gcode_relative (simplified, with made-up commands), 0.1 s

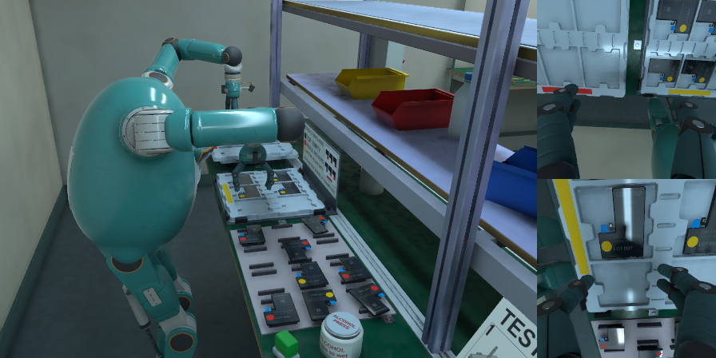R 331 20 66, 1 -1 -100, 100 0 1, 88, tips 0 -55 145, 12 51 147, -12 51 146. L 315 318 211, 0 1 -100, 0 -100 -1, 126, tips 0 75 145, 12 -74 147, -12 -74 147. Base. Camera 48 -1344 709, 22 89 -40, 97 -23 1

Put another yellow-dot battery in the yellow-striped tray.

T1 G91 G1 X2.8 Y-28.0 Z-0.5 A0.0 B0.0 C0.0 S87.2
